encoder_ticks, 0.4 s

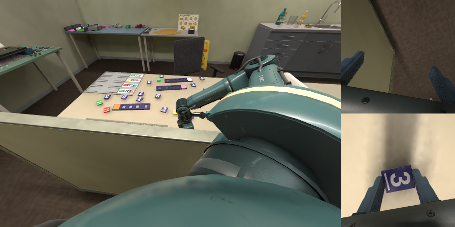R joints 82 79 -121 111 -112 68 -14, 297 -433 34, -13 -19 -97, -82 57 0, 48. L joints 114 43 -100 85 -73 98 -138, 506 244 367, 0 0 -100, 0 100 0, 110. Torso joints 411. Base. Head -47 44. Camera 85 -60 592, 49 -52 -70, -73 -69 0
2979,2944,668,3314,769,2817,1886,48,3342,2537,907,3014,1213,3158,473,110,411,0,0,2048,1516,2553

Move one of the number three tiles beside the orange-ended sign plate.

3027,2883,727,3260,823,2890,1738,38,3341,2537,907,3014,1213,3158,472,110,411,0,0,2048,1517,2552
